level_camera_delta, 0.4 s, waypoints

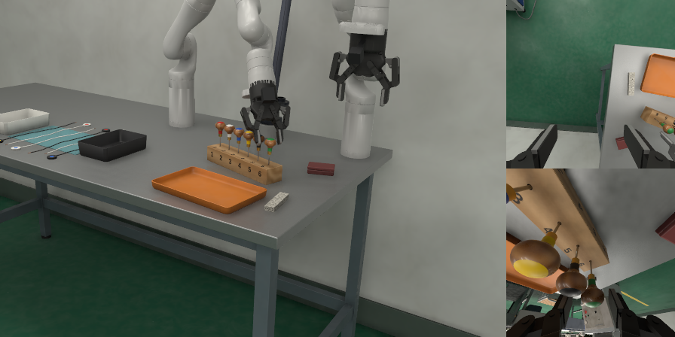R 56 390 1383, 14 82 -55, 97 -1 23, 50. L 245 230 1153, 0 100 0, -90 0 44, 85. Camera 512, 1 33 94, 100 -4 0

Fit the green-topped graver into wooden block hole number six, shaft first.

R497445508500500500513 L500500500
